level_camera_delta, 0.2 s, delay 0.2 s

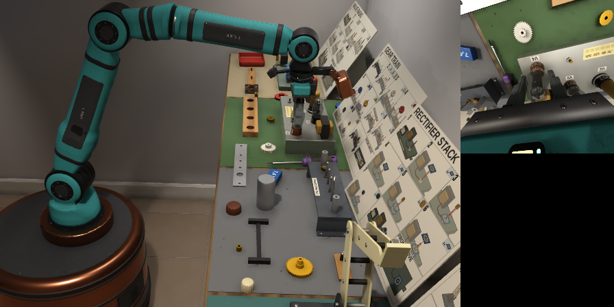R 211 679 1356, 0 100 0, 3 0 100, 42. Camera 1626, 1 51 86, 100 -1 0

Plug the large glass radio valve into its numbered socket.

R500500500500500500522
